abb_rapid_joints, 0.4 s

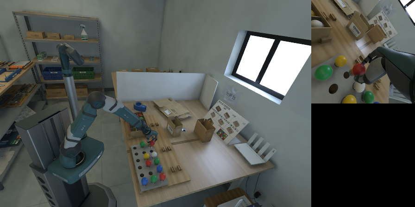R joints -47 24 115 4 -7, 426 408 890, 6 -4 -100, 61 79 0, 24, tips 15 19 124, 16 73 126, 6 44 66. Torso joints 559. Base. Camera 692 -426 1761, -27 82 -51, 93 37 10
MoveAbsJ [-47.0,23.8,114.5,4.5,-6.8], vmax, fine, tool0;
g_MoveTo 24.3;
Set_thumb [15.3,19.1,124.3];
Set_index [15.6,73.2,125.6];
Set_middle [6.4,43.5,65.8];
Set_torso [559.3];
Set_base [0.0,0.0,0.0];

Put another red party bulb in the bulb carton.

MoveAbsJ [-53.9,20.7,112.2,10.3,-6.7], vmax, fine, tool0;
g_MoveTo 9.2;
Set_thumb [15.7,26.1,123.6];
Set_index [15.9,66.1,124.7];
Set_middle [6.4,44.5,63.8];
Set_base [-0.1,0.0,0.0];
